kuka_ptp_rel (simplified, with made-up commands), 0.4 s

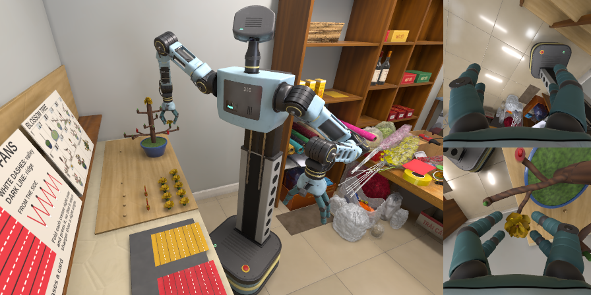R joints -23 136 -86 112 44 30 96, 55 -599 200, 0 0 -100, 73 -68 0, 44, tips 19 -30 131, 19 30 131, -19 30 131, -19 -30 131. L joints -38 43 40 139 59 -110 102, 259 397 216, 0 0 -100, 0 -100 0, 112, tips 19 66 131, 19 -66 131, -19 -66 131, -19 66 131. Torso joints 781. Base. Camera 897 556 751, -68 -57 -47, -65 76 2

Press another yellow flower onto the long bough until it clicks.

R: PTP_REL {A1 -0.32, A2 5.63, A3 -3.19, A4 1.60, A5 -1.38, A6 5.19, A7 0.58}
R: GRIP(43.8)
